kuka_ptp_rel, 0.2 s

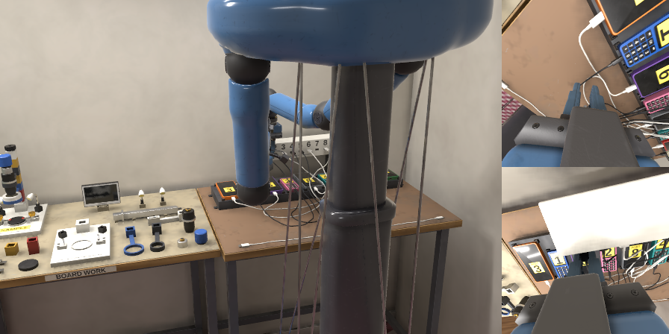R joints -22 46 52 0 -97 22, 643 8 963, 0 0 -100, 0 -100 0, 15. L joints -18 3 108 0 -112 63, 428 99 907, 0 0 -100, 71 -71 0, 21. Torso joints 744. Base. Camera -1200 526 1608, 91 -22 -34, -24 -97 -3

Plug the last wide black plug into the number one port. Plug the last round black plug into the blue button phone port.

R: PTP_REL {A1 -0.02, A2 0.12, A3 -0.23, A4 -0.02, A5 0.12, A6 0.02}
R: GRIP(0.0)
L: PTP_REL {A1 0.02, A2 -0.07, A3 0.11, A4 0.01, A5 -0.01, A6 -0.02}
